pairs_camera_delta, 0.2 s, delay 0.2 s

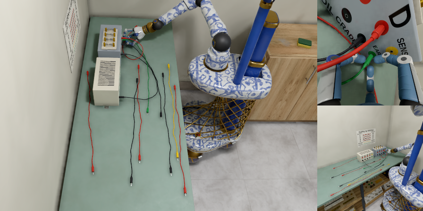R -231 -457 2150, -89 32 31, -26 -94 22, 22, tips 0 -20 133, 16 9 133, -15 9 132. Base. Camera 1397, 7 -65 -76

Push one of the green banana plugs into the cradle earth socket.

position x=+4 y=+2 z=+0 rotation rx=+0.0 ry=+0.0 rz=-0.1 grip=+1 thumb thumb_x=+0 thumb_y=+1 thumb_z=+0 index index_x=+0 index_y=+0 index_z=+1 middle middle_x=-1 middle_y=+0 middle_z=+0 | base forward=+0 left=+0 turn_left=+0.0
